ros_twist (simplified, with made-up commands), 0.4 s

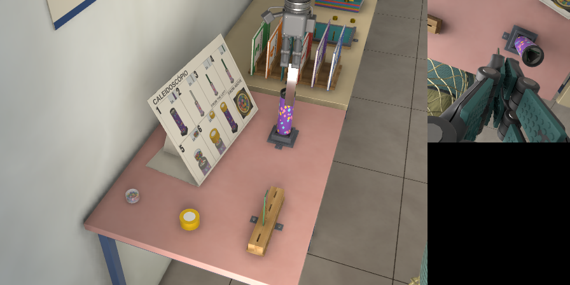R 594 -335 329, 0 1 -100, 2 -100 -1, 2. Camera 460 725 964, 24 -71 -66, -95 -31 -1

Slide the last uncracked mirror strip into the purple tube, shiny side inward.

twist: {linear: {x: 0.018, y: -0.176, z: 0.025}, angular: {x: 0.00, y: 0.00, z: -1.19}}
gripper: {position: 0.000}
